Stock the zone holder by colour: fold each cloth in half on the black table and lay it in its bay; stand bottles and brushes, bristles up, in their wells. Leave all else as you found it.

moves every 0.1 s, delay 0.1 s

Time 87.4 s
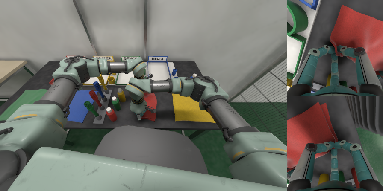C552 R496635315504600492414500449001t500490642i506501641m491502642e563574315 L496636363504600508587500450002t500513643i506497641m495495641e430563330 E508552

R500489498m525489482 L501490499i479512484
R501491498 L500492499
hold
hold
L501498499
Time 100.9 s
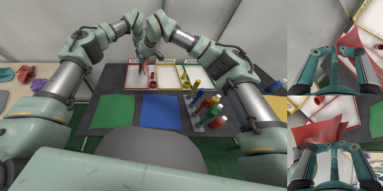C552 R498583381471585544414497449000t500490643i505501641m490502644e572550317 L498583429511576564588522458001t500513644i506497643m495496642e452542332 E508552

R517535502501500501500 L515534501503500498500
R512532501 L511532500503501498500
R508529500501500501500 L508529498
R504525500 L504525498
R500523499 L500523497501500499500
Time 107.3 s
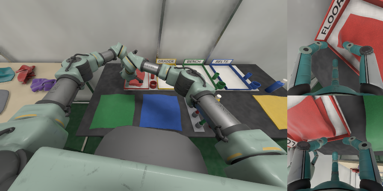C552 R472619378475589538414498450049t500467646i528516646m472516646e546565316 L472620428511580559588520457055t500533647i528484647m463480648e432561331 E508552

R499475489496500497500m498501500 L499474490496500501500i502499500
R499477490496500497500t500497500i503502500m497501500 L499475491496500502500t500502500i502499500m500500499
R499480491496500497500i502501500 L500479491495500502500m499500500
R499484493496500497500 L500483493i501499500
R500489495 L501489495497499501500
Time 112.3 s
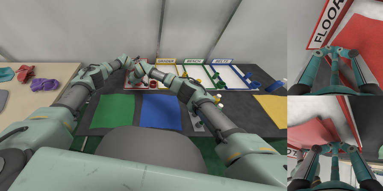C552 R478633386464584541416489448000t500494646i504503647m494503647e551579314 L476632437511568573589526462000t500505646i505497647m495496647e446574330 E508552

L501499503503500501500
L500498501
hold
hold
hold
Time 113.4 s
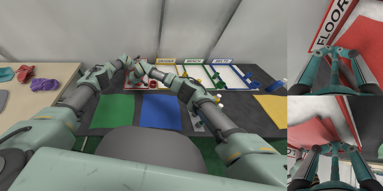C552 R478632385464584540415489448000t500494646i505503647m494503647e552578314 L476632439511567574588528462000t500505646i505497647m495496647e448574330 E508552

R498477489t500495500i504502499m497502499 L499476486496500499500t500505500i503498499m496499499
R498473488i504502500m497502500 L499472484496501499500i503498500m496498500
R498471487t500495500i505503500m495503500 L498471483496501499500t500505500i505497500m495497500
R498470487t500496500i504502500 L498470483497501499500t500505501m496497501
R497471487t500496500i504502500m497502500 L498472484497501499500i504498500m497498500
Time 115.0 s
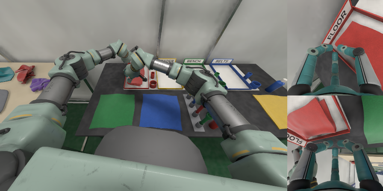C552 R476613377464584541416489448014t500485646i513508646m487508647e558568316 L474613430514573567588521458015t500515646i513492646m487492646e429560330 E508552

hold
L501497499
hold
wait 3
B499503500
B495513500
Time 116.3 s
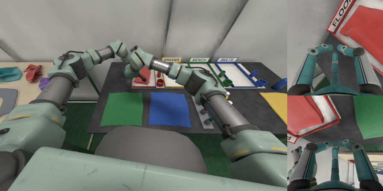C552 R475613377464584541416489447014t500485646i513508646m487508647e557568316 L473612430514573567589521459015t500515646i513492646m487492646e428560330 E508552

B477554498
B480548499
B485538499
B490525499
hold
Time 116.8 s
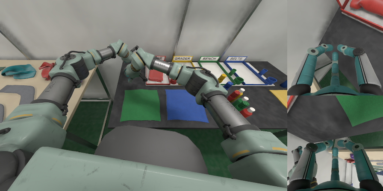C552 R477613377464584541415489448014t500485646i513508646m487508647e560568317 L476613430514573567588521458015t500515646i513492646m487492646e432560331 E508552

hold
hold
R503497493498500498500t500498500i502501500m498501500 L503496493498500501500t500502500i502499500m498499500 B500501500
R499494486496500496500t500496500i504502500m497502500 L499494487495499501500t500504500i503498500m497498500
R498492479495499495500 L499492482493499502500
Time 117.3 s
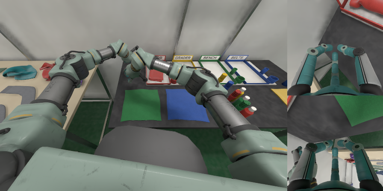C552 R476613376465585539415489448018t500483646i514509646m486508646e556567316 L474612428513575565588521458018t500517646i514492646m486491646e428559330 E508552

R503492476494500494500t500496500i504502500m496502500 L504492478492500502500t500504500i504498500m496498500
R509493473494500495500 L510492476492500503500
R511492472494500495500t500496500i503502500m497502500 L512492475492500503500t500503500i504498500m497498500
R510493469493499495500i502501500 L511493473492499503500
R508493467493499494500t500497500i503502500m497502500 L510492472491499502500t500503500i503498500m497498500
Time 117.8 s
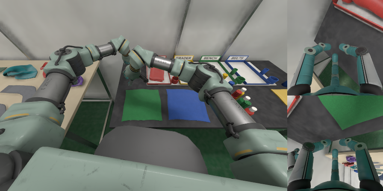C552 R479610365471590532415491448028t500478646i519511646m481511646e560562317 L478610420510582557588519456028t500522646i519489646m481489646e428554330 E508552

R508493466493499494500i502501500 L510493470491499502500
R508493465494500494500t500497500i503502500m497502500 L510493470491499503500t500504500i503498500m497498500
R510494465494500495500 L511494469492500503500
R510495465494500495500t500496500i503502500m497502500 L512495470492500503500t500504500i503498500m497498500
R511496466493499494500 L512495471492500503500
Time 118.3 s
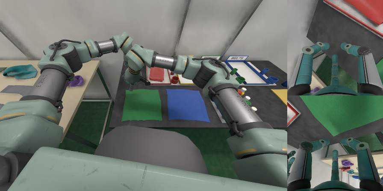C552 R483608352478595524414493449036t500474646i522513646m478513647e563557318 L482608408507588547588517455037t500527646i523487646m478487646e428549330 E508552

R510497467493499494500t500497500i503501500m497501500 L512496472491499503500t500502500i502499500m497499500
R510498467493499495500 L512498472491499502500
R511500466493500495500t500498500i502501500m498501500 L512500471491500502500t500502500i502499500m498499500
R512502465493500496500 L513502471492500501500
R513503464493500496500t500498500i502501500m498501500 L514503470492500501500t500502500i502499500m498499500
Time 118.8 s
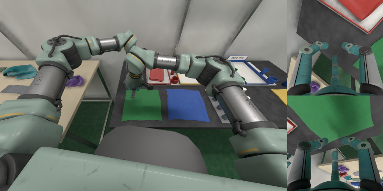C552 R486608340484598516414495449043t500471646i525515646m475515647e564555318 L485608398504593538587515454042t500529646i525485646m475485646e429546330 E508552

R514505463493500496500 L514505469492500501500
R514507462493500495500t500498500i502501500 L515506469491500502500t500502500i502499500
R515508462493500495500m499501500 L515507469491500502500
R514509462493499495500m498501500 L515508469491500502500t500502500i502499500m498499500
R514509464493500496500t500499500i501501500 L514509470492500502500
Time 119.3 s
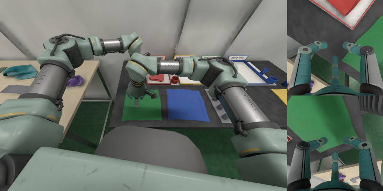C552 R492612324491599505414495449048t500468646i528516646m473516647e567556317 L492612385502597525587510452048t500532646i528484646m473484647e432545331 E508552

R513510466493500496500t500498500i502501500m498501500 L514509472492500502500t500502500i502499500m498499500
R513509469493500496500 L513509475491500501500
R512508473493500496500t500498500i502501500 L512508477491499501500t500502500m498499500
R510507477493499496500m499501500 L510507481491500501500m499499500
R508506481493499496500 L508505484492500501500i501500500
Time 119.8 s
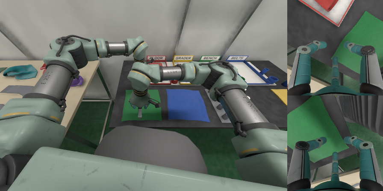C552 R497616312497600496414495449053t500466646i530517647m471517647e569559317 L497616375500599514587506452053t500535646i529483646m470483647e436546332 E508552

L505503490494500501500
R502501493497500498500
hold
hold
hold
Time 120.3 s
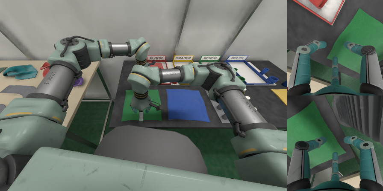C552 R498617309500600491414495449054t500465646i530517647m470517647e568560317 L498617372500600508587504451053t500535646i530483646m470483647e438546332 E508552

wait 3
L500499499
hold
hold
R501506498 L501506499
R501513497t500499500m499500500 L501513499i501499500m499500500
R501520497 L501520500
R500523497i501501500 L500523500t500501500
R500525497 L500525500
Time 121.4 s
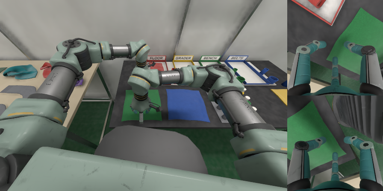C552 R498621309500600491414495449054t500465646i530517647m469517647e568564316 L498621373500600508587504451054t500535646i531482646m470483647e438550332 E508552

R500526497t500499500m499501500 L501525499t500501500m499499500
R500523496 L501523499
R500521497 L501520499
R500517498 L500516499
R501514499 L500514499
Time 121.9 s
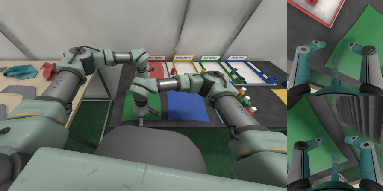C552 R498631308500600491414495449057t500464646i531518647m469518647e568570315 L498631373500600508587504451056t500536646i531482646m469482647e440556332 E508552

R501511499 L500511499
R501510499 L500510499
R500509499 L500509498
R500508499 L500508498
R500506499 L501505499
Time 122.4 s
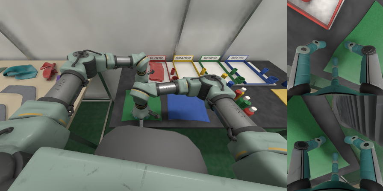C552 R498636308499600491414495449057t500464646i531518647m469518647e568573315 L498636373500600508587504451056t500536646i531482646m469482647e440559332 E508552

L500506499
R500506499 Lm500501500
Rt500501501 Lt500502501
Rt500502500i496498499m503498500 L500505499
R501505499t500505499i492495498m507496499 Lm500502501
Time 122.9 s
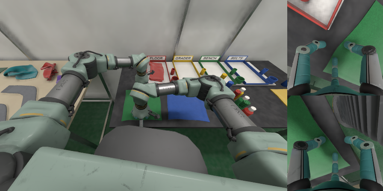C552 R498636309500600493414496449057t500463646i531518647m469518646e568573316 L498636374500600508587504451056t500535646i531482646m469481646e440559333 E508552

Rt500508498i489494497m510494497
Rt500507499i493496498m509494498 Lt500503501
Rt500511498i491495497m514491496 Lt500498500i496502499m503503500
R500504499t500515496i488493495m517489494 L500505498t500490498i486508496m513509497
R499504499t500521493i482489491m522487490 Lt500481494i476514490m524515491
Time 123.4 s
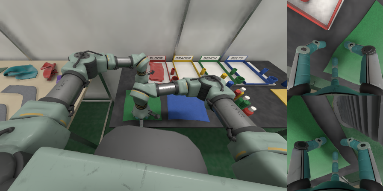C552 R499636309500600493414496450038t500467645i519511643m478513644e568573315 L498636374500600508587504451054t500534646i529483646m469481646e440559333 E508552

R498504499t500519494i488493494m514492494 L499505497t500474490i471517485m532520484
Rt500514496i492495497m508495497 Lt500477490i477513487m527517485
R499500500t500503502i500500503m500500503 L498501497t500487496i490505496m511507495
Rt500500502i502502503m498501503 Lt500497502i500500504m500500504
R500500500t500496503i508505505m492504505 L500499497t500500503i504498505m496498505
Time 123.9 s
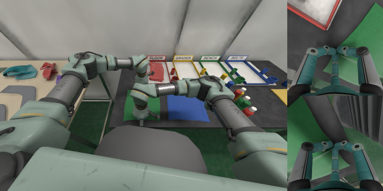C552 R498637309500600492414496449005t500484642i507503639m493504639e568573315 L498638373500600508587504451002t500513640i505497637m494496637e440559332 E508552

Rt500494503i512507506m488507506 L499500497t500501501i504498504m496498504
R499501501t500478507i506504505m494504505 L498501497t500503501i507495504m492496504
Rt500483503i478488495m520488496 Lt500517505i504497505m496498505
R500502502t500491500i464480486m532482488 L499501496t500518502i478512496m522513496
R502504503t500494500i469482487m529484488 Lt500515503i478513496m521512497
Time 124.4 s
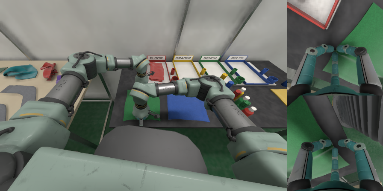C552 R498637309499600492414495449009t500477643i506503644m494503644e568573315 L498637373500600509587505452013t500518643i512493644m490495643e440559333 E508552

Rt500494501i479490489m521490490 L502503495t500506503i492505499m508504500
R505505503t500497501 Lt500493503i510492500m493494501
R506505504t500496501i481497490m516495492 L505505495
Rt500502500i474493484m522491486 Lt500491502i505494500
R505506504t500506498i470490478m526487480 L500505497t500502500i492504498m504504499
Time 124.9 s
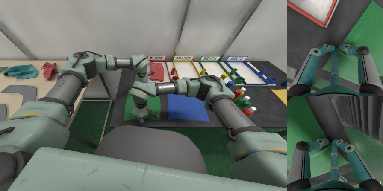C552 R498636311499600492414495449010t500472644i507495648m498501647e568573316 L499637372500600509587504451013t500519646i512493646m493494645e440559333 E508552

Rt500512495i470493475m528482473 Lt500496496i480511491m515511492
R502503500t500510496i486499489 L498505497t500488492i471517481m526517482
R500502500i497505501m513489484 Lt500481490i471516477m530519475
Ri503508509m507491492 L501504496
Rt500492506i521519524m486504512 L502504495
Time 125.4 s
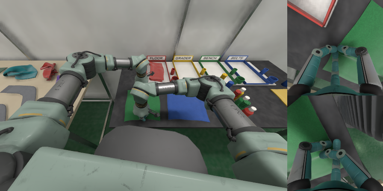C552 R499638311500600492414496449030t500483640i476479621m519494632e568573315 L498637371500600509587505452001t500515643i505501644m495498645e439559332 E508552

R500500500t500502503i512514517m495498504 Lt500484491i472512477m529516475
R500500501t500511498i501508504m507490490 L502504494
Rt500514495i490500491m517484479
hold
Rt500505498i495504499m511488486
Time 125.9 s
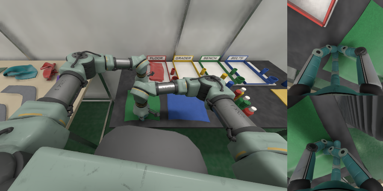C552 R498638312500600491414495449021t500492638i479480625m518496635e568574315 L498637371500600509587505452000t500515643i505501644m496498645e438559332 E508552

Ri500507505m507490491
Ri501508506m506491492
hold
Ri500508504
hold
hold
hold
R502499498
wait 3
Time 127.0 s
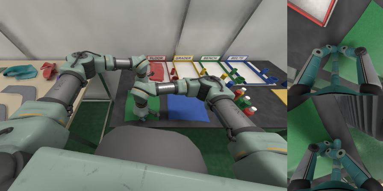C552 R499638311500600491414495449022t500495638i477479624m520495633e569574314 L498637371500600510587505452000t500515643i505501644m496498645e439559332 E508552

hold
R500497499 L501502495
R500495499 L501499495
R501491499t500506499i502509506m504491493 L502496496
R501490499t500503500i506509509m501494497 L502493497i471512477
R501488499t500498504i513512513m493498502 L501490498e501500500
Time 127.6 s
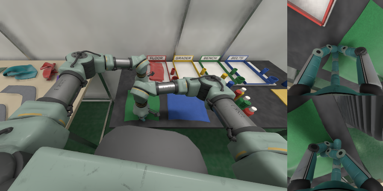C552 R499636311500600491414495449020t500497638i478480625m520496634e569572315 L498636370499600509587505451001t500515643i505503644m496499645e438558332 E508552

R501489499t500499505i520516518m484503509 L501489499
R500490498t500487507i535523520m471513512 L500489499t500483491m529516475
R500492498t500487504i535523517m472513509 L500491499
R500494499t500489503i529520514m478509505
Rt500497500i520514508m488503501 Lt500483490i471511476m530516474
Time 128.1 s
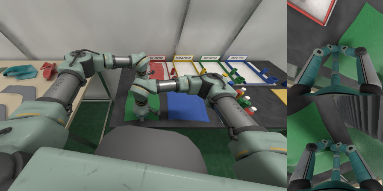C552 R499633311500600491414495449013t500482647i510502644m490510646e569570315 L498633370500600508587505451001t500516644i505504644m496499646e438557332 E508552

Ri507507503m494499501
Lt500482490
Li470510476
Li472507479
Rt500498500i501501500m498501500 Lt500485492i475506482m519519479
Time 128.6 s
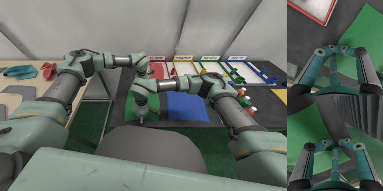C552 R498633311500600491414495449023t500480647i517510647m483510647e569570315 L498633370500600508587504451005t500516644i502507642m505494644e438557332 E508552

Lt500487493i478505485m517518482
Rt500497500i502502500m497501500 L501499499t500487493i480505486m516517483
Ri502501500m498501500 Lt500490496i488500493m508512491
Rt500498500i503501500m498501500 L502499499t500497500i504491501m491502499
R500499498i502501500 L502499499t500501502i513486504m482496502
Rt500498500i503502500m498501500 L502499499t500503502i514485505m482497503
R499500499i502501500m498501500 L502499500t500505501i513489503m485498502
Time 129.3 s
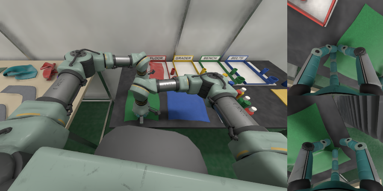C552 R498633311500600491414495449030t500477647i520511647m480511647e568570315 L498633370500600508587504451012t500517646i511496645m491491645e438557332 E508552

Rt500497500i502501500m497502500 Lt500504501i508494501m491498501
R500500499 L501500500t500505500i506495500m492498500
R500500499i501501500 L501500499
hold
Rt500499500i502501500m498501500 Lt500504500i504498500m496498500
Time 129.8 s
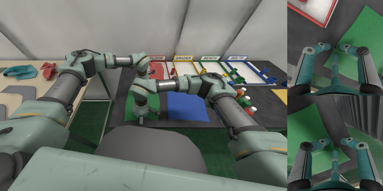C552 R498633311500600491414495449036t500474647i522513647m478513647e568570315 L499633371500600508587504451031t500523646i520488646m479488646e439557332 E508552

hold
Rt500499500 L501499499
hold
R501500499 L501500499
R501502499 L500501499
R501504499 L500503498
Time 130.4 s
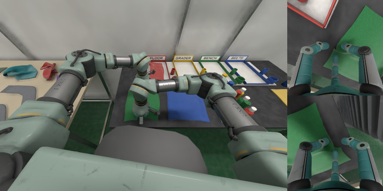C552 R498633311500600491414495449039t500473647i524514647m476514647e568571315 L499634371500600508587504451038t500527646i523487646m477487646e439558332 E508552

R500506499 L500505499
R500507498 L500506499
R500507498 L500506499
R500506498 L500505499
R501505498
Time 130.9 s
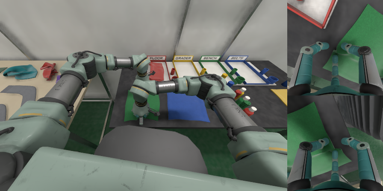C552 R498636311499600492414495449038t500473647i524514647m477513645e568572315 L499636371500600508587504451038t500527646i523486646m477487646e439559332 E508552

hold
Rm498502502 L500502499
Lt500501501
Rm498502503 Lt500502501m500500501
Rt500502500i498499500 Lt500500501i499501500m501500501
R501504499t500504499i495497498m502500500 L500502498t500497499i495503498m504503498
Rt500510497i487493495m509495497 Lt500491497i488507495m512507495
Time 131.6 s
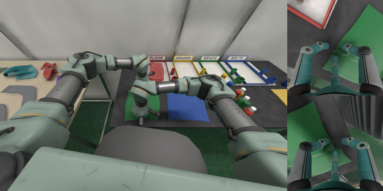C552 R498636312499600492414495449035t500474647i522513647m478512645e568572315 L499636371500600508587504451036t500526646i522487646m477486647e440560333 E508552

R501504500t500515494i481489491m516491493 L500502497t500485494i482510491m519511491
Rt500514494i484491492m516490493 Lt500486494
Rt500510496i489494494m513492494 L499501497t500489496i490506496m511506495
R501500500t500506499i494497498 L500499497i494503499m506503498
Ri494498498m507496497 L500499496t500494499
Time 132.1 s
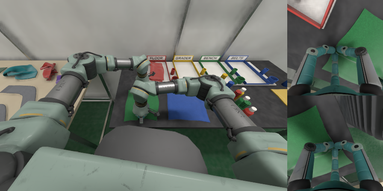C552 R498637312499600491414495449003t500489641i506503640m491505640e568573315 L499637370500600508587504451004t500513642i507496640m493495640e439560332 E508552

R501499501t500505499i493497498 Lt500493498i493504497m506504497
Rt500505498i492497497m508495497 L500499497t500492498m506505497
R500500501t500506498i492496496m509495496 L500499497t500492497i492504496m507506497
R500500501t500506498i491496496m509494496 Lt500492497i492505496m507506496
R500500501t500507497i491496495m509494495 L500500497t500491496i491506495m508506495
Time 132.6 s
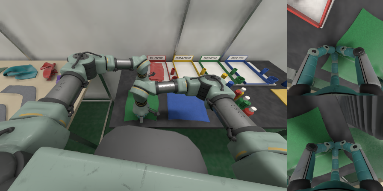C552 R498637312499600491414495449001t500490643i506502641m492505641e568573315 L499637369500600509587504451003t500512643i507496641m494495641e439560332 E508552

R500500501t500507497m509494495 L500500497
R500501501t500508497i490496495m510493495 L500500497m509507495
R500501502 L500500497t500491496i490506495
Rt500508496i490495494 L500500496
R500501502t500509496i489495494m510492494 Lt500490495i490506494
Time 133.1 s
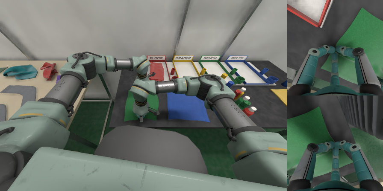C552 R498637313500600491414495449000t500491644i506502642m494506642e568572315 L499637369500600509587504451002t500511644i506496642m494495642e439560332 E508552

Ri489495493 L500500496t500489495i489507493m510507494
hold
Rt500510495i488495493m510491494
Lm510508493
hold
Rm510491493 Lt500489494
hold
Rt500511495
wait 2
R500501499i488494492m510490493 L500500498
R500500499 L500499498
R501498499t500511494 L500497498
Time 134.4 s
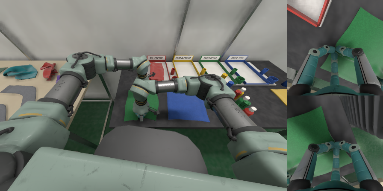C552 R498636314499600492414495449000t500491645i505501643m495507643e568572315 L499637369500600509587504451002t500511644i506496643m495494642e438560332 E508552

R501496499 L500495498
R501495499i487495492 L500493499
R501493498 L500491499
R501492498 L501490499
R501490498 L501490499
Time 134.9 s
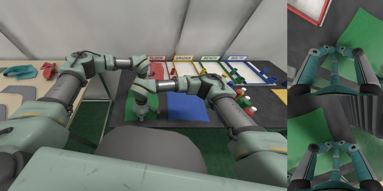C552 R498635313500600491414495449000t500491645i504501642m495506643e568571315 L499635368500600508587504451002t500511645i506496643m495494642e438558332 E508552

R501490499m511490492 L501490499
R501489499 L501489499
R502488499 L501488499
R502486499 L502486499
R503485499 L502484499
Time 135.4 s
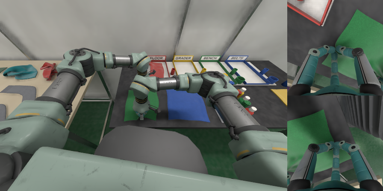C552 R499631313500600491414495449000t500491645i504501642m495506643e569568316 L499631368500600508587504451002t500511645i506496643m495494642e438556332 E508552

R503483499 L503482499
R504481499 L503481498
R504480499 L504480498
R505479499 L504479499
R505479499 L505478499
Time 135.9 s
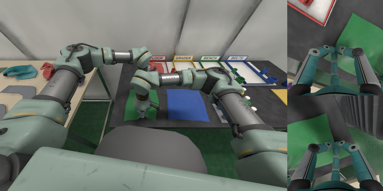C552 R500624313499600491414495449000t500491645i504501642m495506643e570564316 L500624368500600508587504451002t500511645i506496643m495494642e439551332 E508552

R506478499 L505478499
R506479499 L505478499
R507480498 L505480498
R507481499 L506481499
R507482498 L507482498
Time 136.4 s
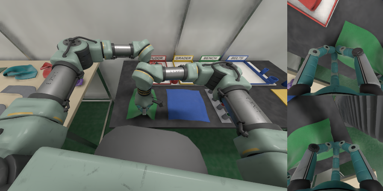C552 R503616313499600492414495449000t500491645i504501642m495506643e573558316 L502616368500600509587504451002t500511645i506496643m495494642e440546332 E508552

R508483499 L508483499
R510483499 L509483499
R512483499 L510482499
R513483499 L512483499
R514483499 L513483498
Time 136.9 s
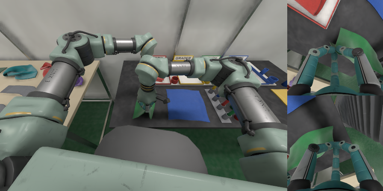C552 R506609313499600491414495449000t500491645i504501642m495506643e576553316 L506609368500600508587504451002t500511645i506496643m495494642e443542332 E508552

R514484499 L513484498
R514485499 L512484499
R513486499 L512486499
R512488499 L511487499
R510490499 L509490498
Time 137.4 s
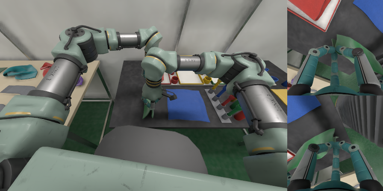C552 R512604314499600492414495449000t500491645i504501642m495506643e582549314 L511604369499600508587505451002t500511645i506496643m495494642e448538332 E508552

R508492499 L507492499
L505495499
L502496499
hold
hold
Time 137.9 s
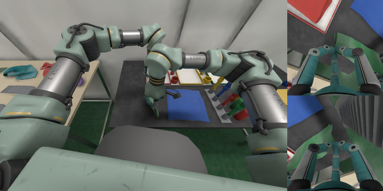C552 R514602314499600491414495449000t500491645i504501642m495506643e583548314 L513602369499600508587505451002t500511645i506496643m495494642e450537332 E508552

hold
hold
hold
R499499498
hold
